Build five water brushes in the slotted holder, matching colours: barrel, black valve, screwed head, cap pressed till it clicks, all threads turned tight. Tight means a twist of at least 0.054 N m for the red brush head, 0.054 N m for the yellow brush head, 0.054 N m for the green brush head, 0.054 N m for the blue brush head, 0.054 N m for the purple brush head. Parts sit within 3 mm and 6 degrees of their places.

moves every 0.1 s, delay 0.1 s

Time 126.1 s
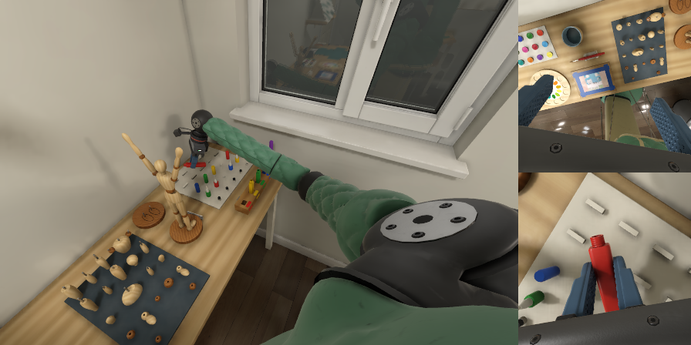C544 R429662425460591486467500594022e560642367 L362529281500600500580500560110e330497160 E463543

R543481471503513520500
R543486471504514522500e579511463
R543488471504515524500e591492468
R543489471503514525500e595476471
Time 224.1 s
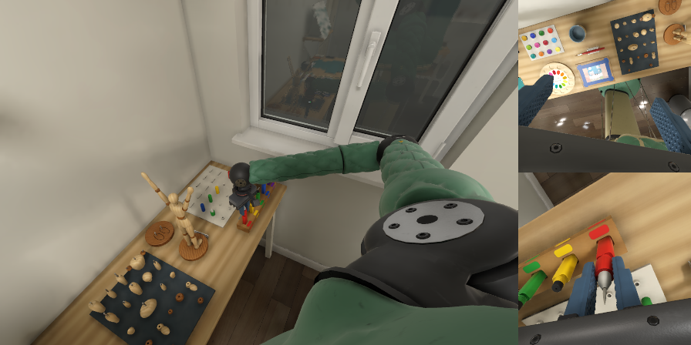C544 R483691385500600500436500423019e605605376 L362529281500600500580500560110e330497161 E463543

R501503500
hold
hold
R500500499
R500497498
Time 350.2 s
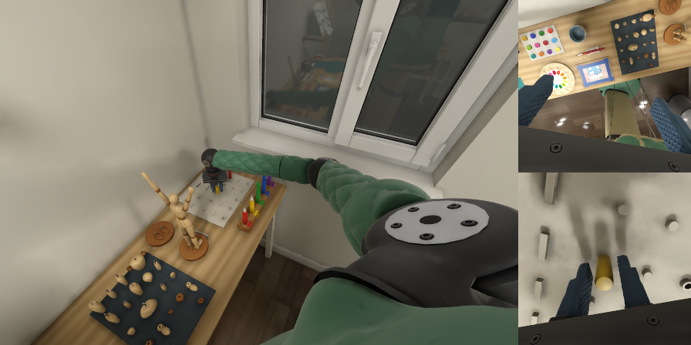C544 R446713433500600500600500508030e556628378 L362529280500600500580500560110e331497160 E463543

hold
hold
hold
hold
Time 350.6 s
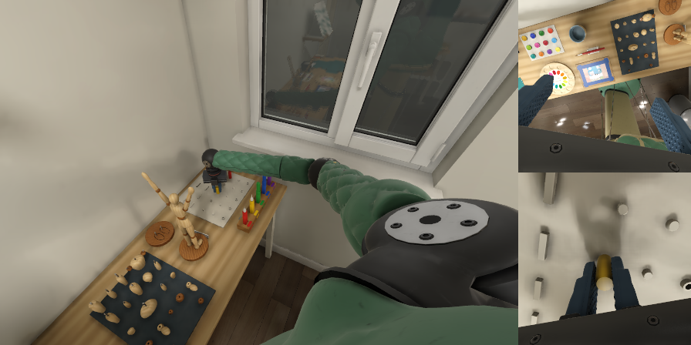C544 R446713433500600500600500508017e557628377 L362529280500600500580500560110e331497160 E463543

hold
R501492500
R501484499
R503470497
R505459492
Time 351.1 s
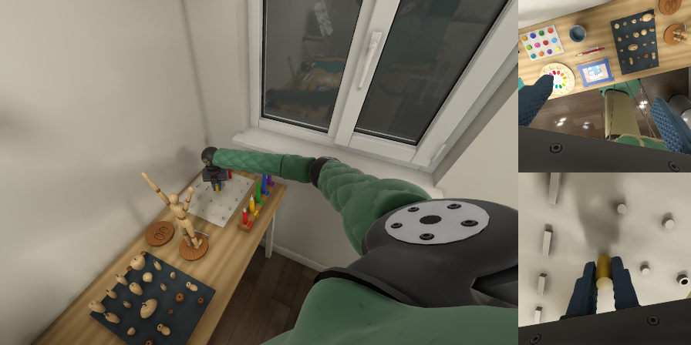C544 R446707433500600500600500508017e559627378 L362529280500600500580500560110e331497160 E463543

R513450486
R520448479e526483506
R532453473e537482504
R541462468e543484499
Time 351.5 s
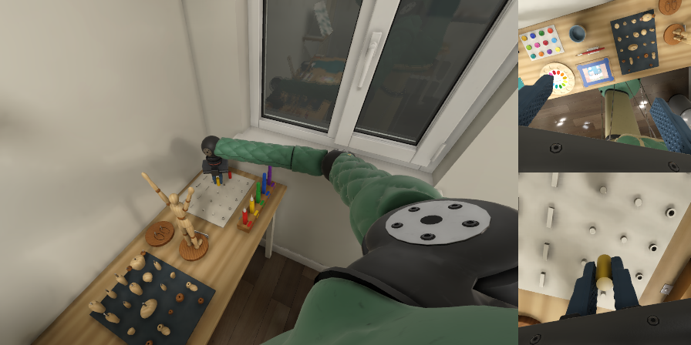C544 R453687425499600501600501508017e572619380 L362529280500600500580500560110e331497160 E463543

R546469466e546485495
R547471466e546483494
R550477466
R551484466
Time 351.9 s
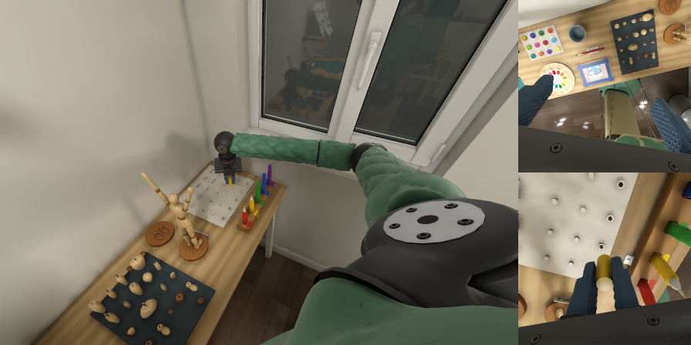C544 R472676412499600501600501508017e594612378 L362529281500600500580500560110e330497160 E463543

R548490468
R542494473
R531497480
R520497487
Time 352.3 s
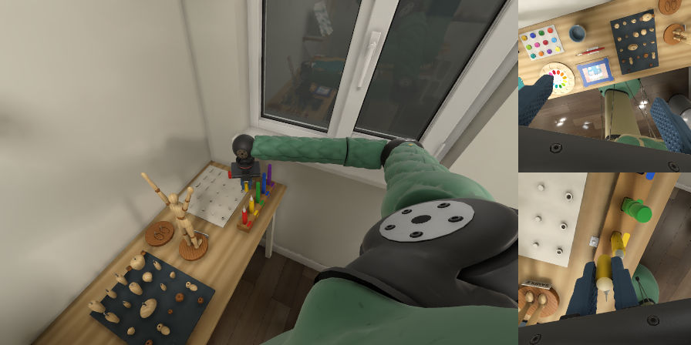C544 R488673401499600500600501508017e611604372 L362529281500600500580500560110e330497160 E463543

R510498493
hold
hold
hold
